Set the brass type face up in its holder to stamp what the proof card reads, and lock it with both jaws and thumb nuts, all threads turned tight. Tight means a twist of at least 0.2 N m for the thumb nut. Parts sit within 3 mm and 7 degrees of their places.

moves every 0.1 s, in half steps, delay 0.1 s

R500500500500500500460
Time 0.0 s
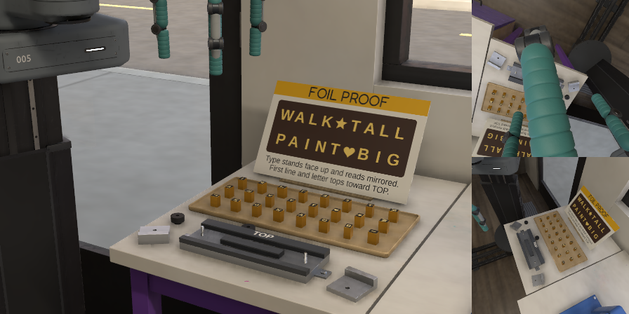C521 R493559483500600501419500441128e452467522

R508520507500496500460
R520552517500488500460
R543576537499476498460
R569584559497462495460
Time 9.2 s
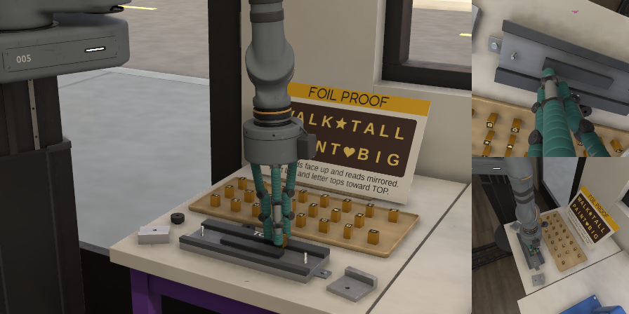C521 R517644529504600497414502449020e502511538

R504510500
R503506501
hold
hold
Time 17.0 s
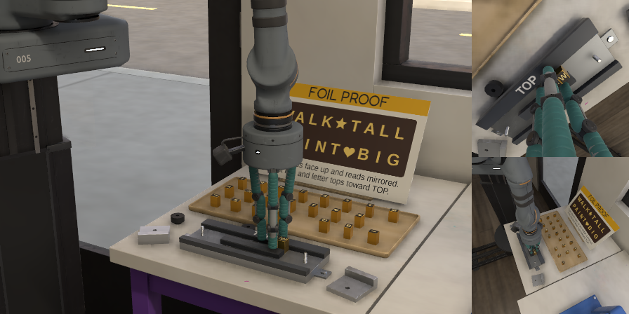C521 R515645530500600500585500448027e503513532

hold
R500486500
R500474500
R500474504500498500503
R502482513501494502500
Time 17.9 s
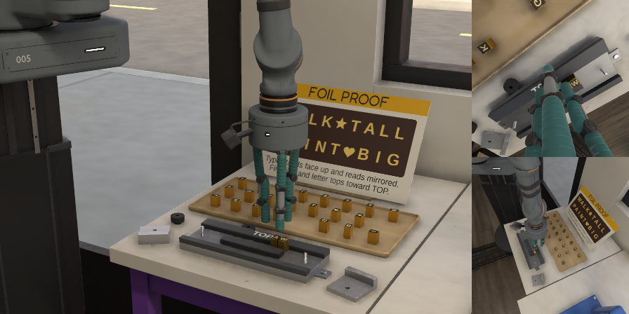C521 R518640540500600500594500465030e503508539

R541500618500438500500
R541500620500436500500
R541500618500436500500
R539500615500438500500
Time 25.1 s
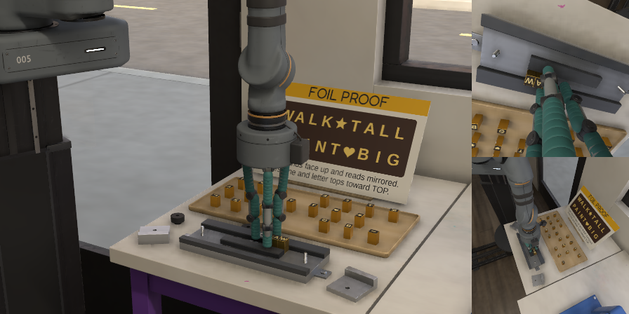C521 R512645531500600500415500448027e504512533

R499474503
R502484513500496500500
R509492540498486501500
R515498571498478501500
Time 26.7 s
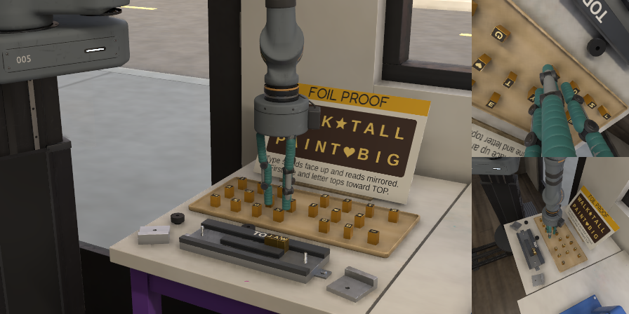C521 R520642565500600500440500420032e510510565

R501522502
R500522500500500500485
R500514500
R500506500
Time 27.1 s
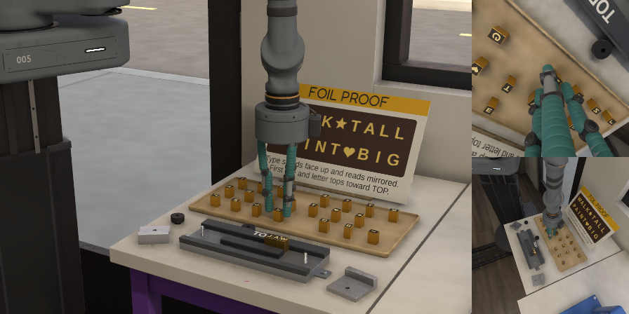C521 R521647565500600500440500420032e511514565

hold
hold
hold
hold
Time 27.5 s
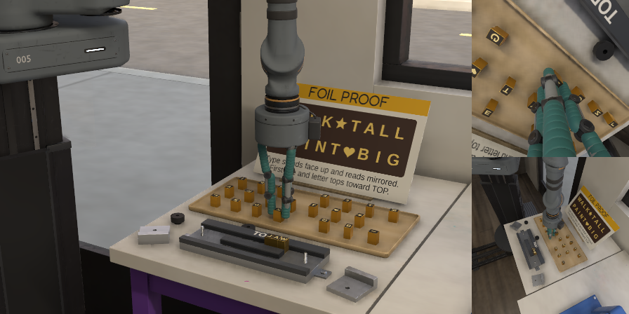C521 R521648565500600500440500420021e511515565

R500500500500500500506
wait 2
R500482500
R499464498
R498454496500496500500
R495454494498490501500
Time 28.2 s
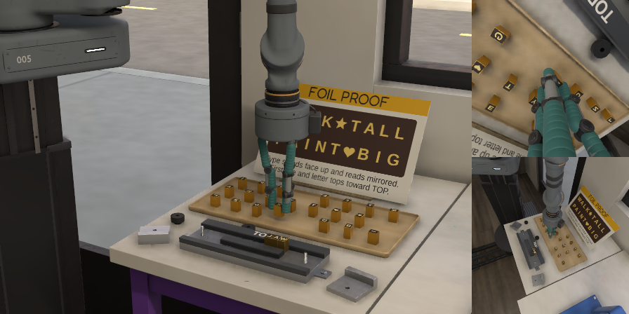C521 R521644565500600500440500420020e510511565

R492470484499474503500
R486490471499456503500
R481500456500434500500
R475502445500416500500
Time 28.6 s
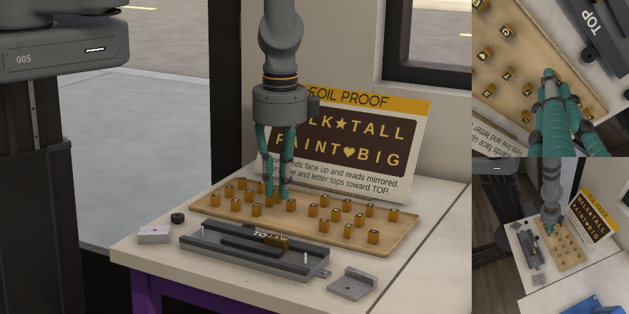C521 R519637562500600500457499410020e507505562

R472500443500410500500e482500440
R472500443500410500500e474500439
R468502440500408500500
R465502443498410501500
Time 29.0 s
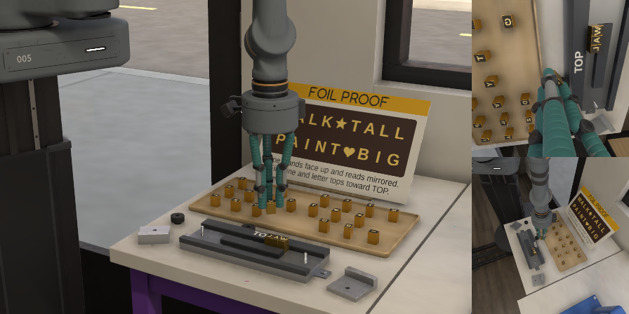C521 R514637549500600500523500403020e504504550

R474500448498416501500
R478502451498426501500
R489510463498444501500
R497516475498466501500
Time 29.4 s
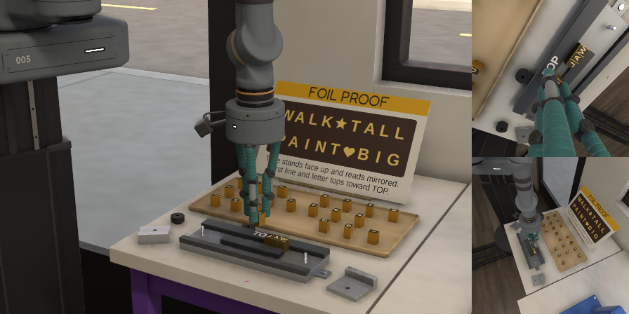C521 R507637538500600500577500436021e498505538

R505518487500486500500
R508516494500496500500
hold
hold
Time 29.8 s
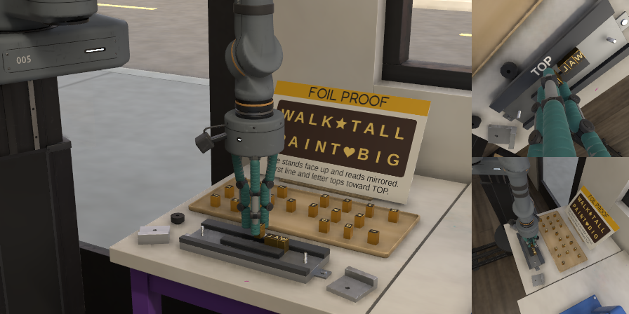C521 R507641534500600500586500449020e499508535

hold
R500500500
hold
R502504499
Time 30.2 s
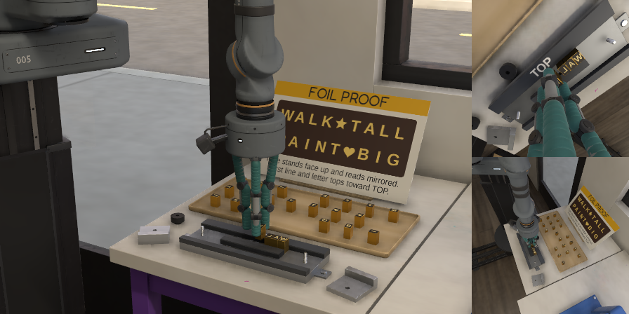C521 R508641534500600500586500449020e499509535

R502508499500502500500
R504510498
R504510498
R504510498
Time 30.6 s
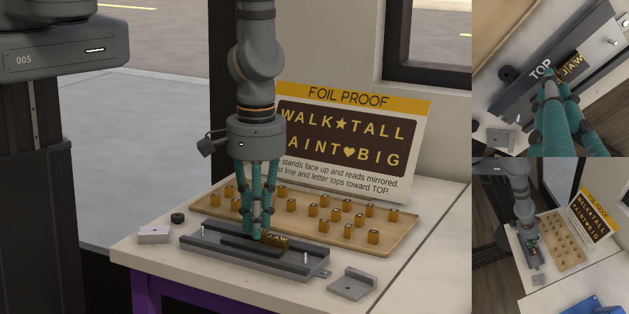C521 R508643534500600500586500449020e499510535

R504508498
R502506499
R502504499
hold
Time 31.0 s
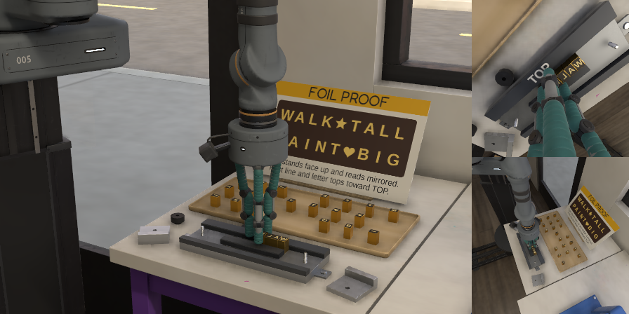C521 R509645534500600500586500449020e500512534

hold
R500500500500500500510
R500500500500500500506
hold
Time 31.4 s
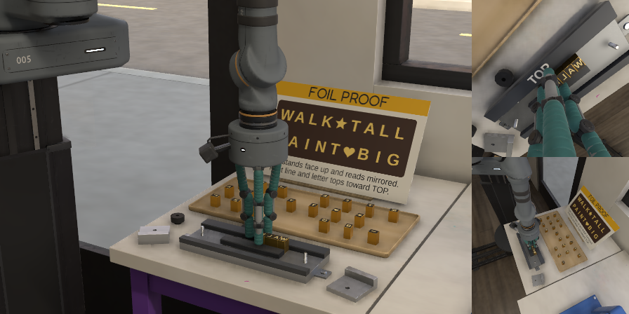C521 R509645533500600500586500449023e500512534

hold
hold
hold
R500486500
R500472500
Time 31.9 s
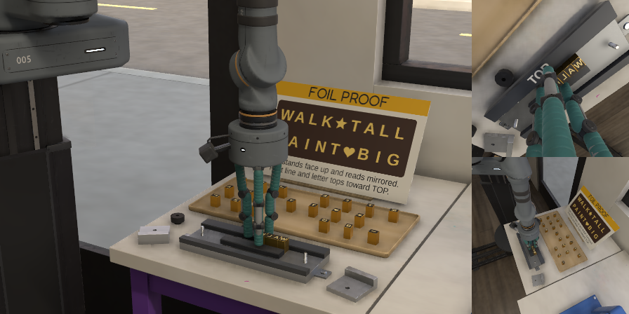C521 R509645533500600500586500449027e500512534

R500480500
hold
hold
R500500500
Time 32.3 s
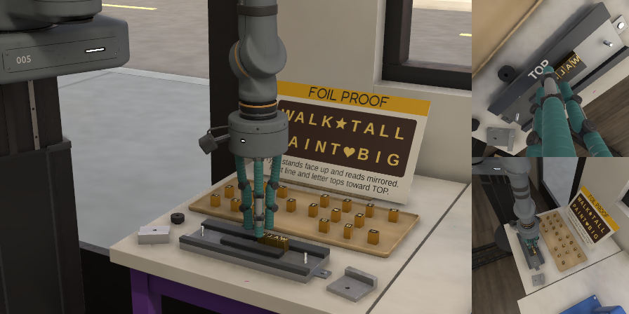C521 R509641533500600500586500449027e500508534

hold
R499500503
hold
R500500500500500500504
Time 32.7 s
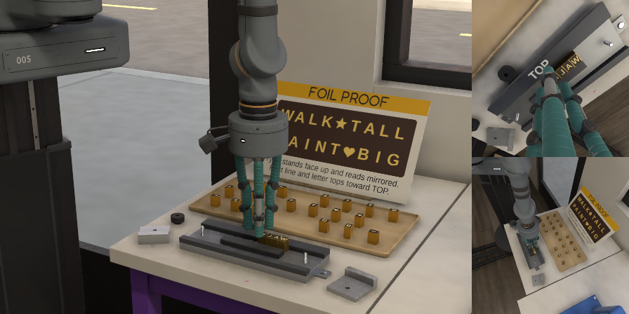C521 R509641534500600500586500449027e500508535

R503496501
R505490502500496500500e508488503
R523490511500486500500e523490515
R546494522500476500500
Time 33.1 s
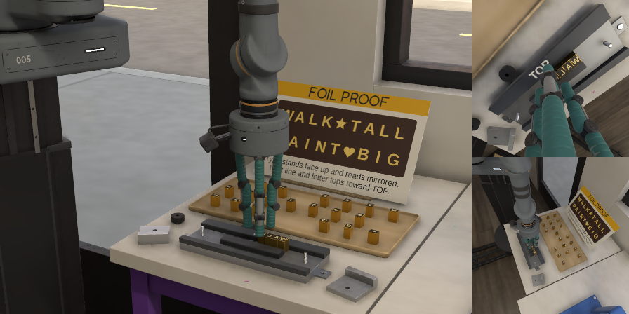C521 R509640534500600500586500450031e501507535

R571500536498462501500e530508556
R596500542498450501500e492530538
R620490559504434503500
R638484586510424502500
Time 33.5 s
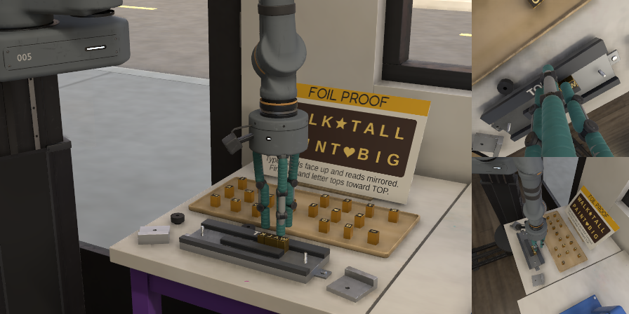C521 R520642536500600496594498467031e506510541

R631492589507424501500
R614500564502436499500
R591506540499450498500
R572510524501460497500
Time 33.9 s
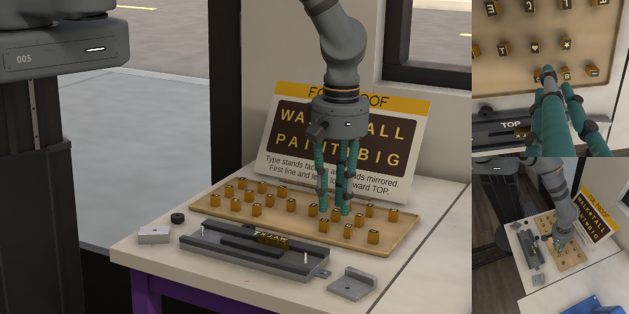C521 R548640552499600500598501519031e509521551

R547514515500474496500
R524516508498488496500
R510510502
hold
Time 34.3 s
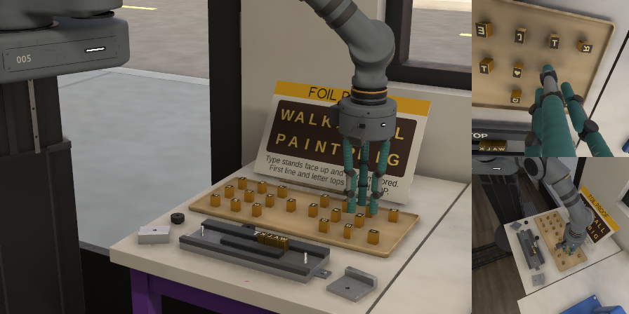C521 R558642556499600500592501539031e511532556

hold
hold
R500510500
R502518499
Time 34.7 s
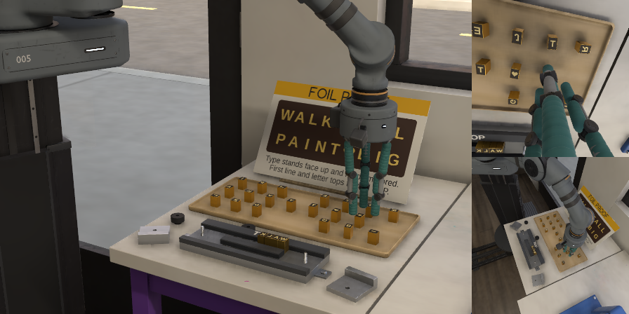C521 R559643556500600500592500539031e512533556

R502522499
R501522497500500500486
R499514498
R500506500
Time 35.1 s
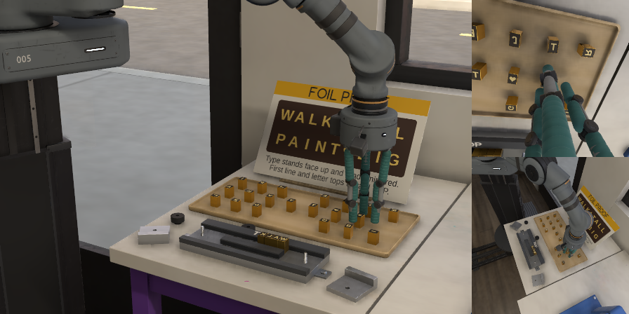C521 R559647555500600500592500539029e512537556

hold
R500502500
hold
R500502500500500500494
